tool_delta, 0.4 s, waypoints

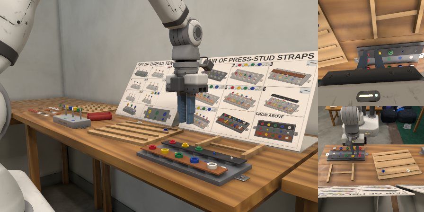R 72 127 672, 0 100 0, 68 -1 -73, 17. Camera 212, 0 13 99, 100 2 0

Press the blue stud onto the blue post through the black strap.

R568362513500500500500
